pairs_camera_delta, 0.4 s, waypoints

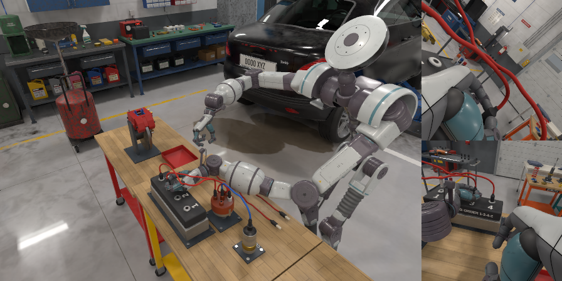R -25 26 1521, 22 96 19, -87 28 -40, 16, tips 24 33 133, 25 84 135, 9 54 92. L -211 202 1303, -97 16 17, 7 -52 85, 3, tips 26 -41 133, 27 -73 134, 9 -56 78. Base. Camera 1009, -4 -85 -52

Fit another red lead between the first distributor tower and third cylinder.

R: position x=-1 y=+1 z=+0 grip=+1 thumb thumb_x=+0 thumb_y=+0 thumb_z=+0 index index_x=+0 index_y=+0 index_z=+0 middle middle_x=+0 middle_y=+0 middle_z=+0 | L: position x=+1 y=+18 z=+10 rotation rx=-0.5 ry=+2.7 rz=-4.3 grip=-3 thumb thumb_x=+3 thumb_y=-26 thumb_z=-14 index index_x=+5 index_y=+23 index_z=-13 middle middle_x=+0 middle_y=+1 middle_z=+1 | base forward=+0 left=+0 turn_left=+0.0
